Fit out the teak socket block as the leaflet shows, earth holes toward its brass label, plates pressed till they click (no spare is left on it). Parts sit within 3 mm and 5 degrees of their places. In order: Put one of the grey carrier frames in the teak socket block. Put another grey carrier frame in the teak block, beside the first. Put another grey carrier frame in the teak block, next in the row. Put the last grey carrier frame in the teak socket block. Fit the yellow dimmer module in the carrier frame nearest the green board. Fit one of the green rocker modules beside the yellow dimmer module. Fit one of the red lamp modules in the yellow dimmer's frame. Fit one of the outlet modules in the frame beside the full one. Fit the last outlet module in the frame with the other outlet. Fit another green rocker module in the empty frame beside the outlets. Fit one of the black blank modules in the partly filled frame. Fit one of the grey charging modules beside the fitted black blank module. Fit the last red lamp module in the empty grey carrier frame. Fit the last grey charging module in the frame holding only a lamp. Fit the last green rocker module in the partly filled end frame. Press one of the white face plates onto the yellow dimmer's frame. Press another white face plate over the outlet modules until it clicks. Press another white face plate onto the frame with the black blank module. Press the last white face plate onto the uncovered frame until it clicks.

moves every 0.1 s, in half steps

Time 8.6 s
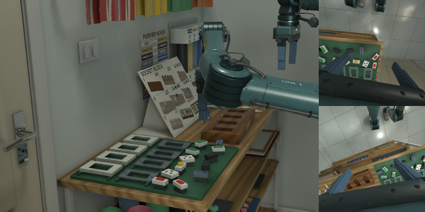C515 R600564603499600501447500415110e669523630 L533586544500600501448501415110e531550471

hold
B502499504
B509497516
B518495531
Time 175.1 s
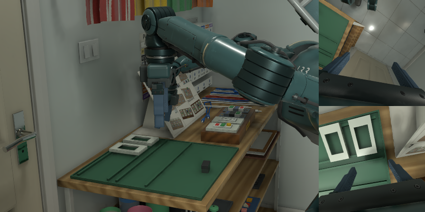C515 R495624645484598508540499592084e578555661 L497573492499600500491500400110e541539434

R391500439498502496500e386492428
R391500439e389504418
R402506447498500499500
R418512456498500499500
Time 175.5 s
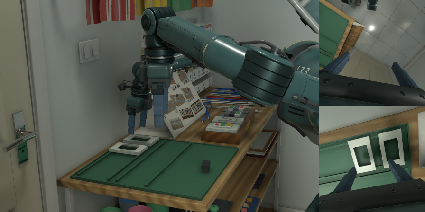C515 R473624632487599506541500591084e554556644 L497573492499600501491500400110e541539434

R444526471
R468538483
R485538496
R494530501
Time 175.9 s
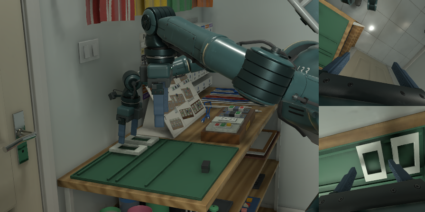C515 R466631629488599506541500591084e546562634 L497573492499600501491500400110e541539434

R499516502
hold
hold
R500512503500502500500
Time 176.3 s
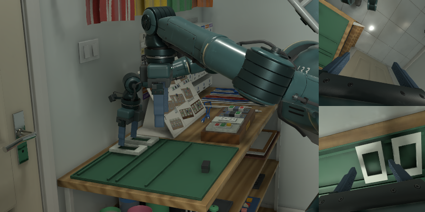C515 R466633629487599506541500591084e546563634 L497573492499600501491501400110e541539434

R502524501
R502530501
R502528501
R500522500
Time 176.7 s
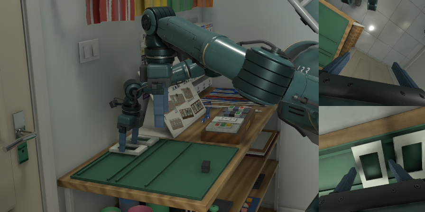C515 R466640629488599506542500591084e545566633 L497573492499600501491501400110e541539434

R500514500
R500506500
hold
hold
R500502500500500500460
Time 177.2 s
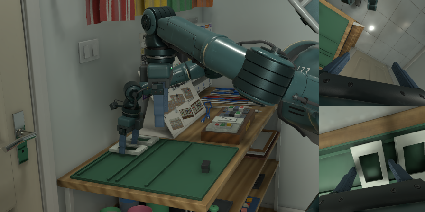C515 R466641629487599506541500591084e545567633 L497573492499600501491501400110e541539434

R500500500500500500460
R500500500500500500460
R500500500500500500460
R500500500500500500490
R500500500500500500490
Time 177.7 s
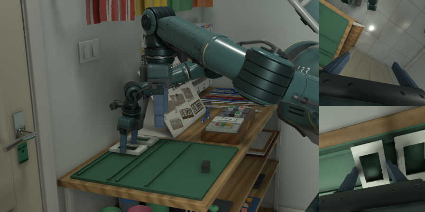C515 R466641629487599506541500591071e545567633 L497573492499600501491501400110e541539434

R500492500500500500490
R500476500
R502452501
R504428501
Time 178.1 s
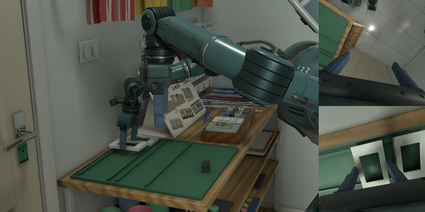C515 R466637629487599506541500591071e546564634 L497573492499600501491501400110e541539434

R532428511
R572448524
R604474535498498499500e587460587
R617492537e600474584
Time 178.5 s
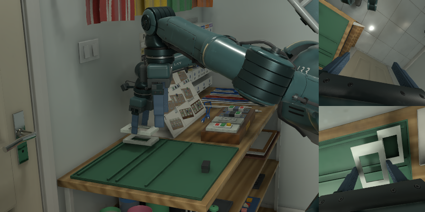C515 R480624634486599506541500591071e559554648 L497573492499600501491501400110e541539434

R619500538e603496576
R617500544e606506566
R613500552500498497500
R609502558
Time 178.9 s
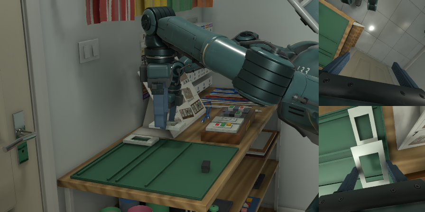C515 R502623642487599506540500591071e583555663 L497573492499600501491501400110e541539434

R606502566500498497500
R600500574
R595500580500498500500
R590502587
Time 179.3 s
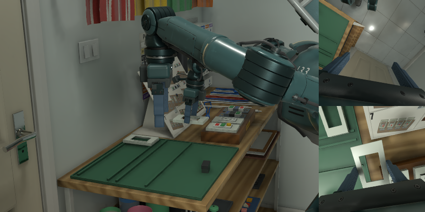C515 R528623659487599505539500592071e609564669 L497573492499600501491501400110e541539434

R586500589
R585500588501498498500
R583500589e578544483
R585500590e567542480
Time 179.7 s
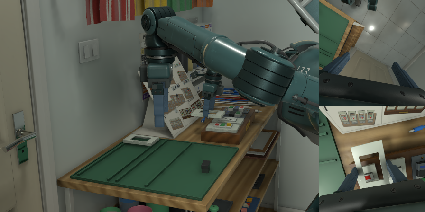C515 R544624676487599505538500593071e628574666 L497573492499600501491501400110e541539434

R585500590501498498500e561534478
R585500590e550524480
R578500583e538518483
R571504575e528514486
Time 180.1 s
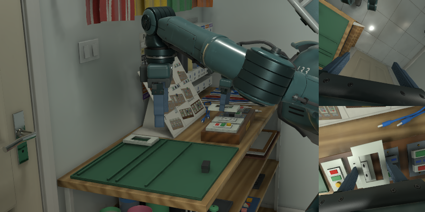C515 R566624697487599505537500593071e639580662 L497573492499600501491501400110e541539434

R553514557
R532528534
R514534515
R505528504
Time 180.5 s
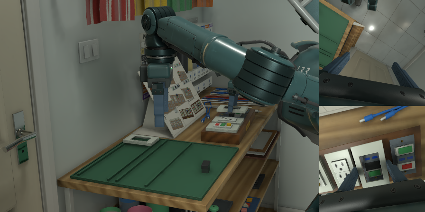C515 R574629706488599505537500593071e642581660 L497573492499600501491501400110e541539434

R502516501500498500500
R500506500
hold
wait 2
R500502500
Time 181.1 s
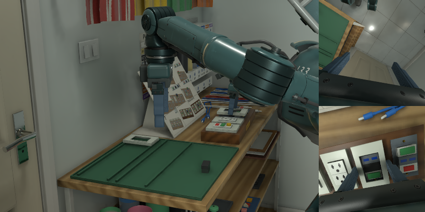C515 R574631706488599505536500593071e643581660 L497573492499600501491501400110e541539434

R501506498500502500500
R501508498
R503508500
R503506500
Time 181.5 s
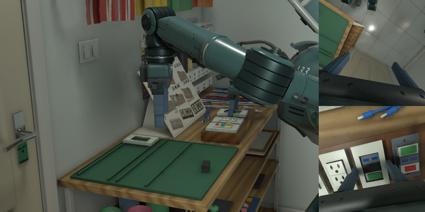C515 R574633705488599505537500593071e643581660 L497573492499600501491501400110e541539434

R501506498
R500506500
R499506502
R497506500
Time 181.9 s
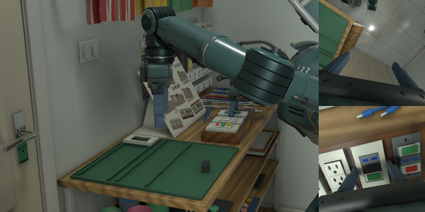C515 R574634705487599505537500593071e643581660 L497573492499600501491501400110e541539434

R500508500
R500506500
hold
hold
R501508498
